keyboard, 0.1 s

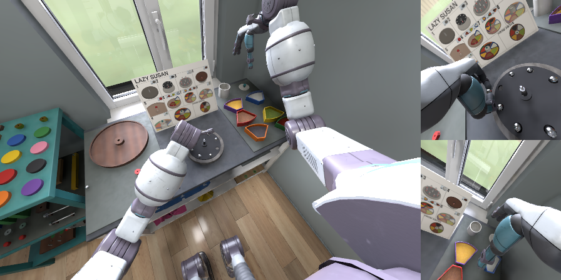R 160 350 715, 1 100 0, -37 1 93, 119, tips 21 -14 152, 30 130 154, 6 130 155. L -121 619 393, -1 100 -1, 47 -1 -88, 2, tips 24 -41 133, 27 -73 135, 8 -54 86. Base. Head -22 56. Camera 673, 0 83 55, 100 0 0

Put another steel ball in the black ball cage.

L> d4 f1 w6 q3 x2
